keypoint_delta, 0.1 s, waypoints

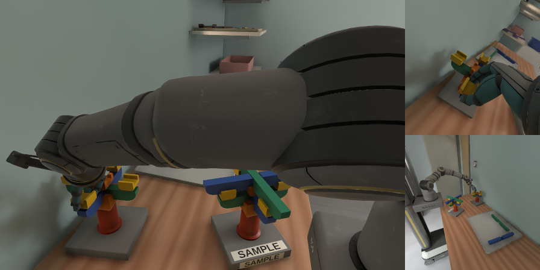R -235 323 388, -34 94 0, 11 4 99, 35, tips 12 15 105, 17 62 105, 3 62 106. Base. Camera 492, 1 42 91, 100 -2 0

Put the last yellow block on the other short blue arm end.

R501498500497499490500499510t500496500i500505500m500506500 B500501500
